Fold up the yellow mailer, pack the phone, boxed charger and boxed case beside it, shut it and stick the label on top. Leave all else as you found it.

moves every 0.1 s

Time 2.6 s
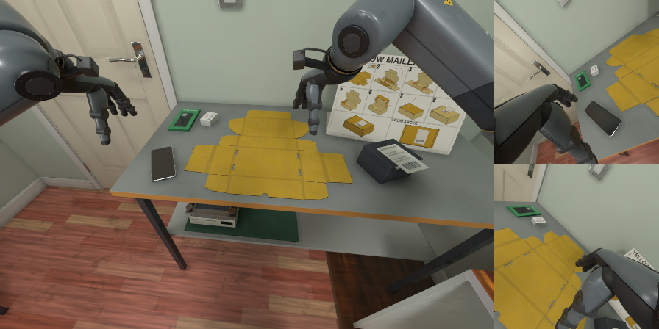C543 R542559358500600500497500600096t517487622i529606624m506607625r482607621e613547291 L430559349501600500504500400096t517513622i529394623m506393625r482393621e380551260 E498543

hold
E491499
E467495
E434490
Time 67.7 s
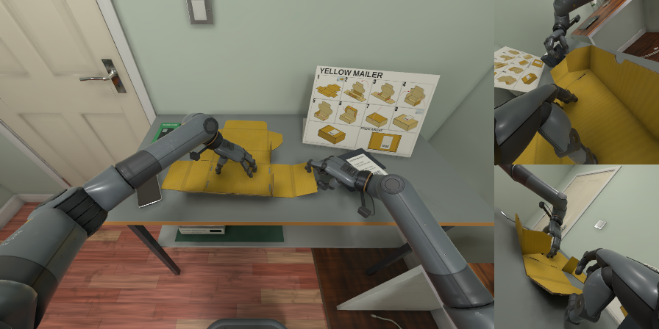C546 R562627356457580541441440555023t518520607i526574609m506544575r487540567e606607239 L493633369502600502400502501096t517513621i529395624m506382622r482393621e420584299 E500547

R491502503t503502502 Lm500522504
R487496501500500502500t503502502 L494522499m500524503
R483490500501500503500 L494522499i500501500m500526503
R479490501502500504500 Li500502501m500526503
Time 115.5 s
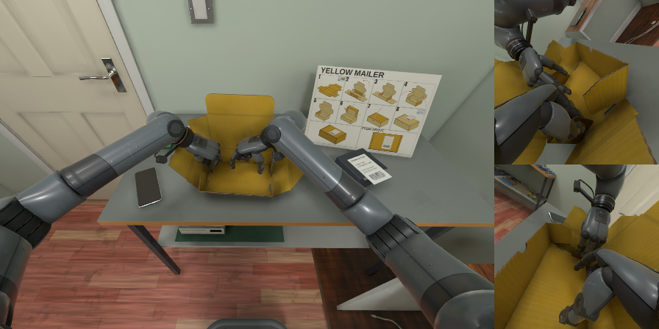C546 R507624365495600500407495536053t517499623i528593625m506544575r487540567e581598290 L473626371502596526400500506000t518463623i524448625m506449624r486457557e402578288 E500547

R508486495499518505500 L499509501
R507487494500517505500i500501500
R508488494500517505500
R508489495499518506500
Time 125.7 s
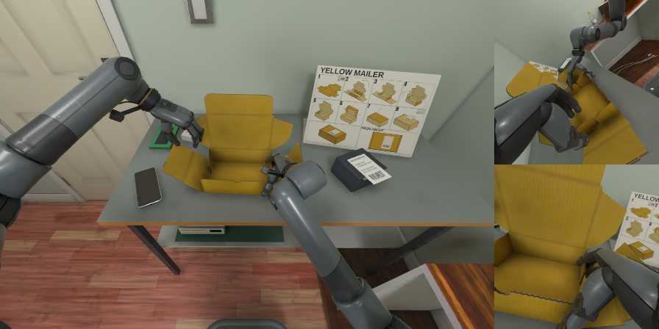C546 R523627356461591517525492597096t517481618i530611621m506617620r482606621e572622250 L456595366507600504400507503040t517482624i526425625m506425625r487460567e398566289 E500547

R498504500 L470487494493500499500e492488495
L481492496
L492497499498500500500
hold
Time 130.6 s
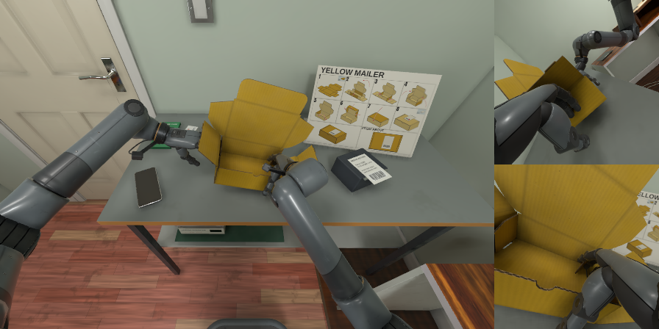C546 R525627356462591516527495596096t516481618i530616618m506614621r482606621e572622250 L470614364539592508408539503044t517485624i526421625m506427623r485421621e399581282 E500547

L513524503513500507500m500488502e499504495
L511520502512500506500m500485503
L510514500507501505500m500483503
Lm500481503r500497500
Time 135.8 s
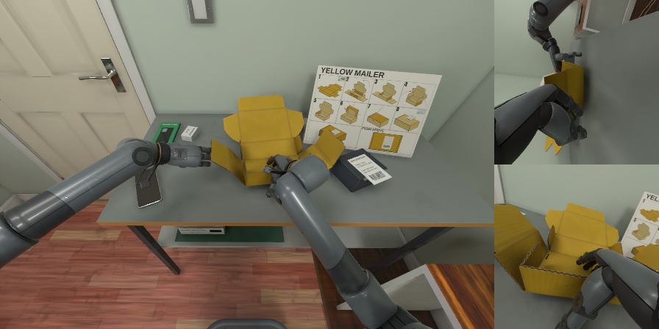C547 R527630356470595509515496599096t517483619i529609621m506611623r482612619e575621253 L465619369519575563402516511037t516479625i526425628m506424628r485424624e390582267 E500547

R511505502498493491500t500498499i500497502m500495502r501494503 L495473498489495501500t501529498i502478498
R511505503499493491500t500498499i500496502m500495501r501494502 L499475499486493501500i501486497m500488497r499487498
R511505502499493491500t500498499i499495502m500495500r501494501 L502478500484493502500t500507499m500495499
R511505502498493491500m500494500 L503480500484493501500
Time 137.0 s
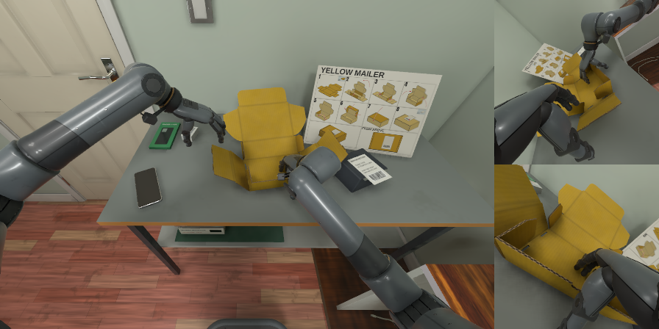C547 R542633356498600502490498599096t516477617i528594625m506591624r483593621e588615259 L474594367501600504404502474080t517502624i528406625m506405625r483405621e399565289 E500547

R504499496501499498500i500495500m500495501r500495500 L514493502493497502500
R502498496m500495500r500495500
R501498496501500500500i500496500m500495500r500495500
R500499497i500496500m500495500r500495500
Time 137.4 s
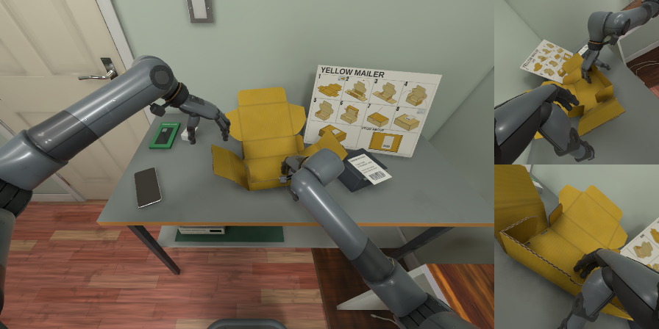C547 R543632355499600504489496599094t516477617i527590625m506585625r484587621e589615257 L476593367500600500404500472080t517502624i528405625m506405624r483405621e402563293 E500547

R500499497501500500500i500495500m500495500r500495500
R501499497m500495500r500495500
R501499496501500500500i500496500m500495500r500495500
R500499497i500495500m500495500r500495500
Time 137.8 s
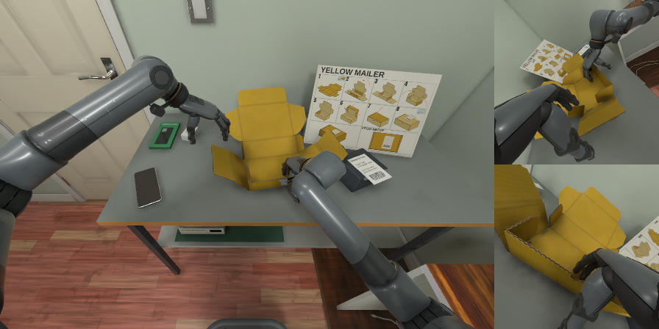C547 R543632354500600505489495599088t516477617i527584625m506579625r484581621e589615255 L476593367500600500404500472080t517502624i528405625m506405624r483405621e402563293 E500547

R499499498m500495500r500495500
Ri500495500m500495500r500495500
Ri500495500m500495500r500495500
Ri500495500m500495500r500495500
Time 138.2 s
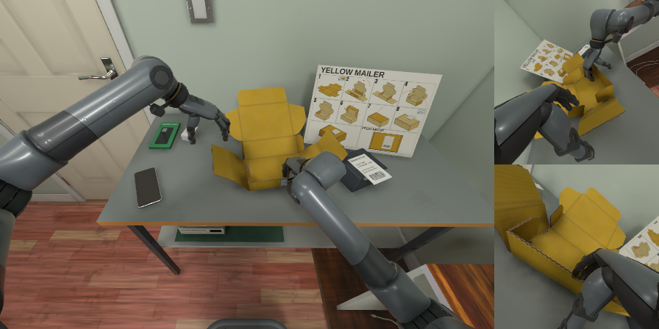C547 R543631353500600505489495599082t516477617i526578625m506573625r485575621e590615255 L476593367500600500404500472080t517502624i528405625m506405624r483405621e402563293 E500547

Ri500495500m500495500r500495500
Ri500495500m500495500r500495500
Ri499495500m500495500r500495500
Ri499495500m500495500r500495500
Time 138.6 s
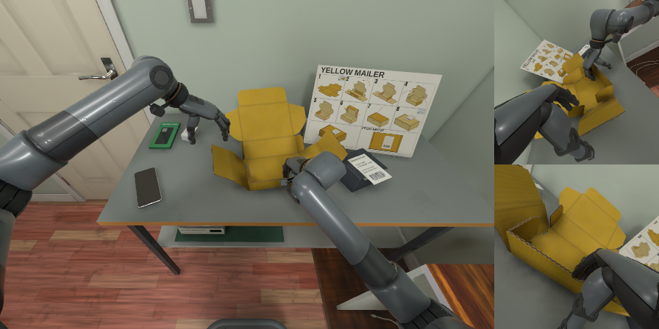C547 R543631353500600505489495599076t516477617i526572625m506567625r485569621e590615255 L476593367500600500404500472080t517502624i528405625m506405624r483405621e402563293 E500547

Ri499494500m500495500r500495500
Ri499494500m500495500r500495500
Ri499494500m500495500r500495500
Ri499494500m500494500r500495500
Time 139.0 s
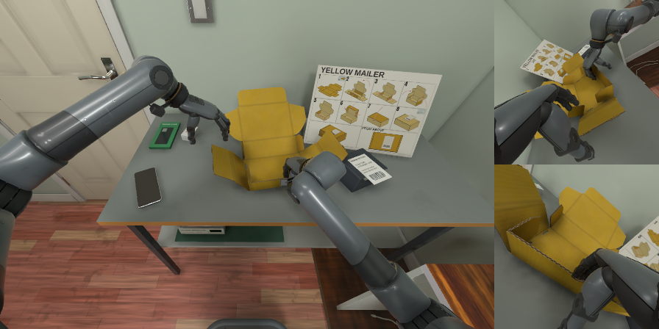C547 R543631353500600505489495599069t516477617i525565625m506561625r486563621e590615255 L476593367500600500404500472080t517502624i528405625m506405625r483405621e402563293 E500547

Ri499494500m500494500r500495500
Ri499494500m500494500r500495500
Ri499494500m500494500r500495500
Ri499494500m500495500r500495500
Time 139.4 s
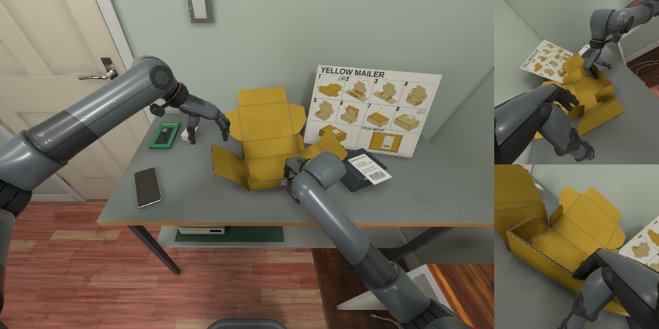C547 R543631353500600505489495599062t516477617i524558625m506554625r487557621e590615255 L476593367500600500404500472080t517502624i528405625m506405624r483405621e402563293 E500547

Ri499493500r500495500
Rt501501500i500498499m500499499r501494500
Rt500508503i500496497m500498498r501494500
Rt500515505i499493496m500496497
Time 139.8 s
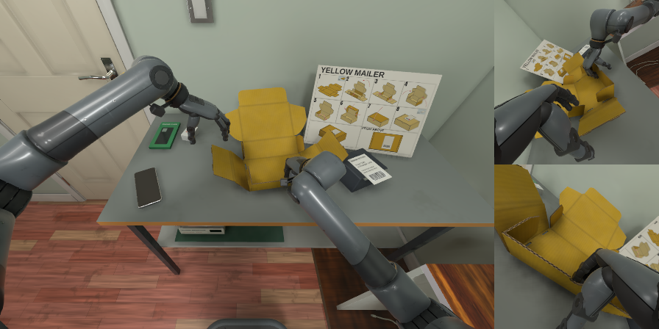C547 R543631353500600505489495599054t517481618i524552623m506551624r487550621e590615255 L476593367500600500404500472080t517502624i528405625m506405624r483405621e402563293 E500547

Rt500521506i499490496m500493497r500501499
Rm500495498
R501500499t500512502i500495498r500502500
R501499498t500513503i500495499
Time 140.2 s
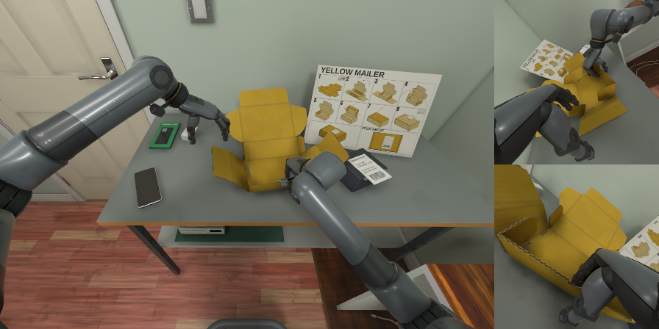C547 R543631353500600505489495599027t517501623i523543620m506546621r487552621e590615255 L476593367500600500404500472080t517502624i528405625m506405624r483405621e402563293 E500547

Rt500514504
Rt501513503
Ri500496499m500496500r500496500
Rt500504500i499493498
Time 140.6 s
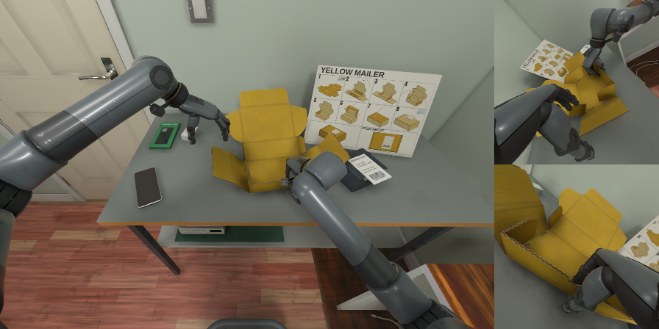C547 R543631353499600505489495599012t517514627i523542621m506544622r487550621e590615255 L476593367500600500404500472080t517502624i528405625m506405624r483405621e402563293 E500547

Rt499500500i499492497
R496501499t499500500
R486501497500501500500i500495497
R478501496500503500500t501502500i500497498
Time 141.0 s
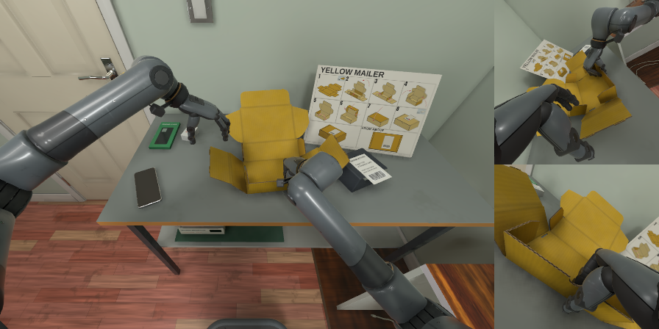C547 R539631352499600505491495599009t516513627i523536619m506542621r487548621e588616255 L476593367500600500404500472080t517502624i528405625m506405624r483405621e401563293 E500547

R474501496500503500500i500499499
R474500496500503500500t501502500i500502501
R475500496500503500500t500501500
R475500496500503500500t500516496
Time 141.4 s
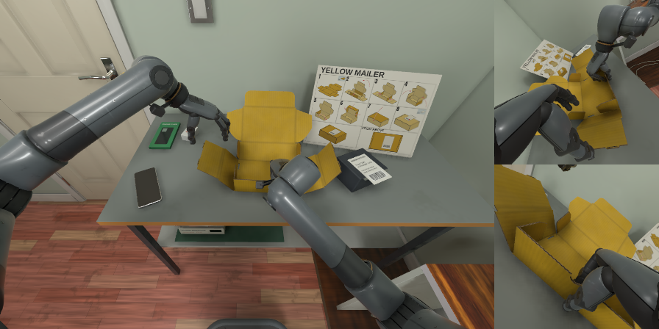C547 R528631351500600506496494600007t517515627i522535618m506542621r487548621e582618258 L476593367500600500404500472080t517502624i528405625m506405624r483405621e402563293 E500547

R475500496499503500500t500519494
R475500496500503500500t500516494
R476499496500502500500t500510496i500499499
R476499496500502500500i500497499e487500508
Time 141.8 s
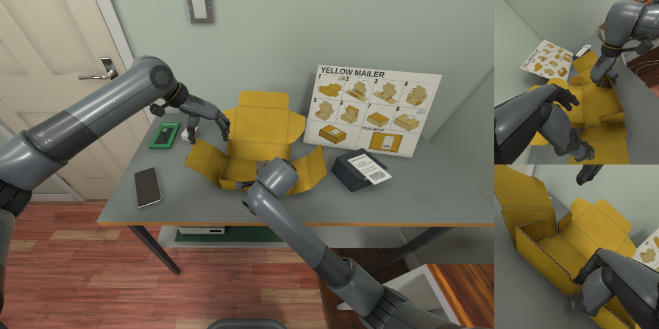C547 R518631349500600505500495600001t517522623i523537619m506542621r487548621e574619261 L476593367500600500404500472080t517502624i528405625m506405624r483405621e402563293 E500547

R475500496500503500500t500508498e486499508
R476500496500503500500t500509498e486499509
R475500495500503500500e491496512
R480500496500502500500e496495513
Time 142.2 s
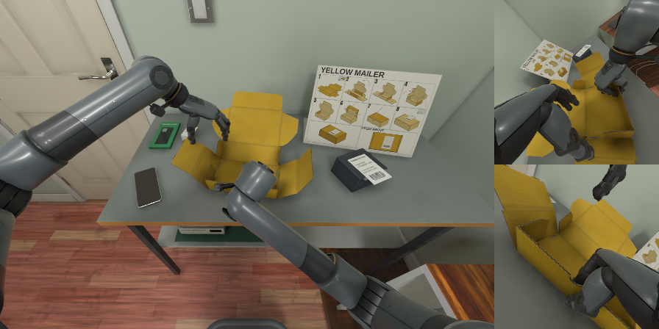C547 R507631347501600506505494600001t517522623i523538620m506542621r487548621e569618265 L476593367500600500404500472080t517502624i528405625m506405624r483405621e402563293 E500547

R490500498e499497508
hold
hold
R500499500
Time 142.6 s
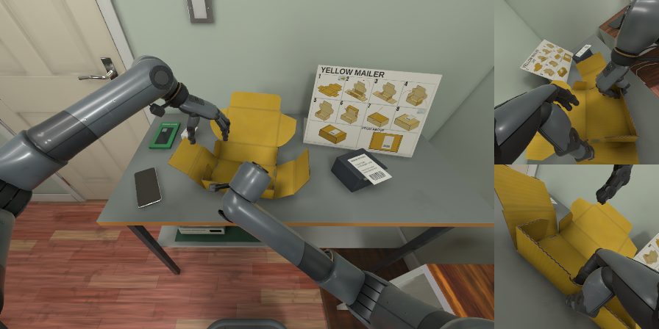C547 R505631347501600506505494600001t517522623i523538620m506542621r487548621e569617267 L476593367500600500404500472080t517502624i528405625m506405624r483405621e402563293 E500547

R500500501500498500500i500496498
R499500503500494500500
R499500504500490500500
R499500505500488500500t499508498
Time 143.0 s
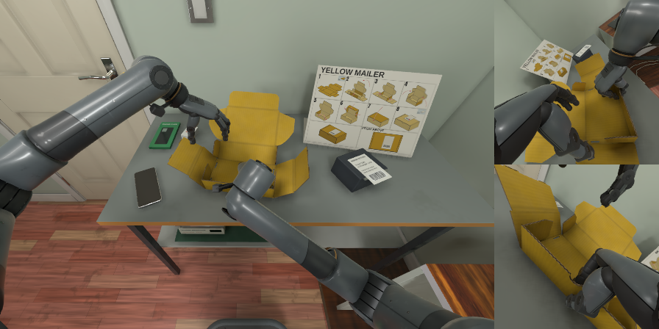C547 R505631349500600505494495600001t517522623i523537620m506542621r487548621e571617268 L476593367500600500404500472080t517502624i528405625m506405625r483405621e402563293 E500547

R500499505500489500500
hold
hold
hold
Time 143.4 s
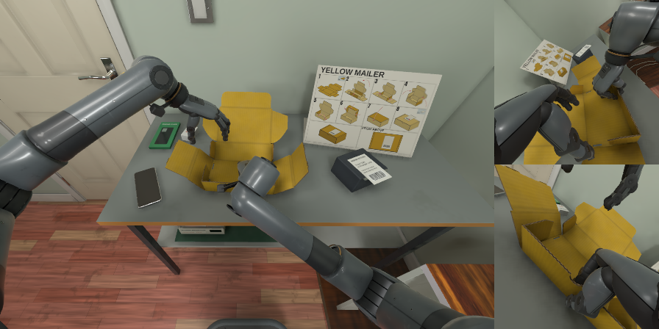C547 R505631350499600505487495599002t517521623i523537619m506542621r487548621e573616268 L476593367500600500404500472080t517502624i528405625m506405624r483405621e402563293 E500547

L505503505500507500500
L512508510500514500500
L517518509499513500500
L518527506500508500500
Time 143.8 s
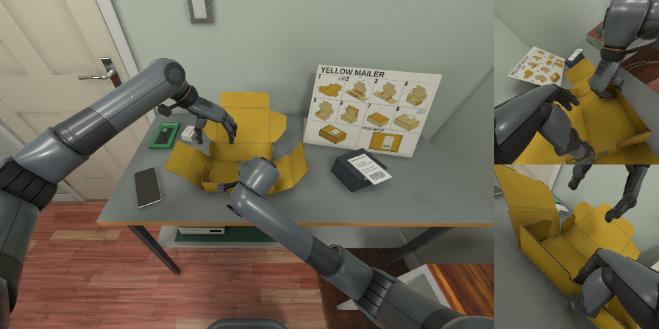C547 R505631349499600505487495599002t517521623i523537619m506542621r487548621e572616268 L481599371500600500401500488080t517502624i528405625m506405624r483405621e408565298 E500547

L517533502500504500500
R499500499i500496498 L514538499
L510542499
L505545499501500500500
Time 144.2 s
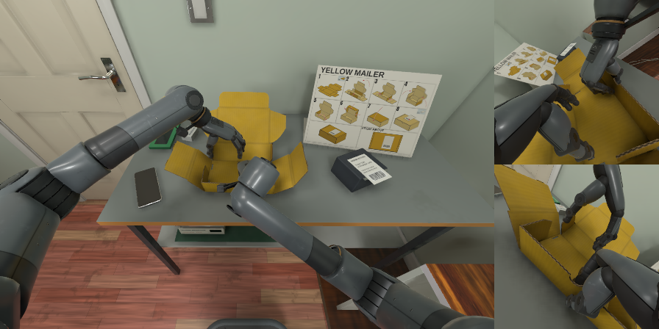C547 R505631350499600505487495599002t517521623i523537619m506542621r487548621e573616268 L487616371500600499401500490080t517502624i528405625m506405624r483405621e413572299 E500547

L503541499
L502534499
L501525500e503506499
L500520500
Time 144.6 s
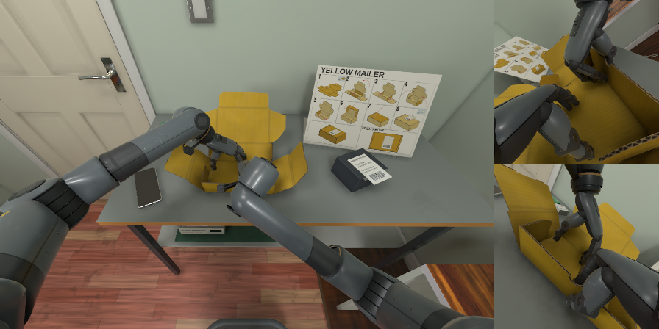C547 R505631349499600505487495599002t517521623i523537619m506542621r487548621e573616268 L487630371500600500401500490080t517502624i528405625m506405625r483405621e415578298 E500547

L500514500
L501511499
L499509499
Rt499508499i500495497
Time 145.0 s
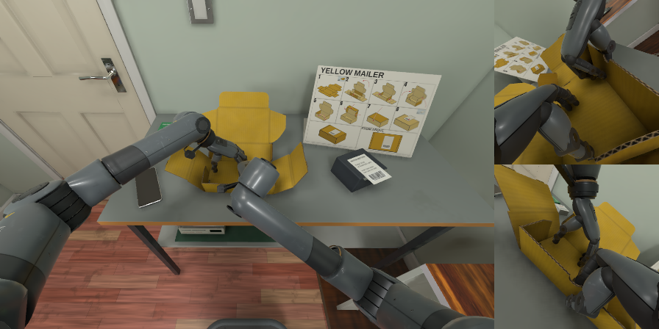C546 R505631350499600506487494599002t517522623i523538620m506542621r487548621e573616269 L488632372501600501401501490079t517502624i528406625m506406624r483405621e416579298 E500547

Lm500498501
Li500499500
Ri500494497 L499509500
L499510500
Ri499493496 L499512499m500497502
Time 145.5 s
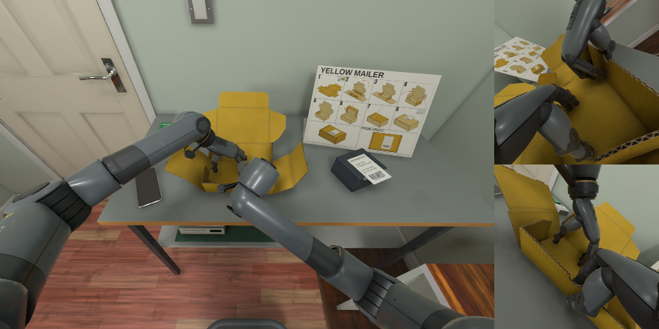C546 R505631350499600506487494599001t516522623i523538620m506542621r487548621e573616269 L488632372501600501401502490079t517502623i528406625m506406624r483405621e416579298 E500547

L499513499
L498514500i500498500m500496502
hold
Li500500501m500495502
Lt500498501i500501500m500494502
hold
Rt500505499i500494497 Lm500493502
